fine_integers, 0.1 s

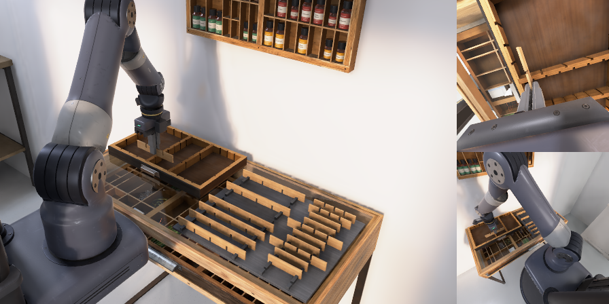R 499 227 65, -1 -1 -100, 100 -1 -1, 3. Base. Camera -343 -670 780, 70 50 -51, 60 -80 3
49946,22719,6504,22307,22104,-148,326,0,0,0

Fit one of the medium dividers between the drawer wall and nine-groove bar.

51379,27210,6370,22323,22129,-57,0,2,-6,-4
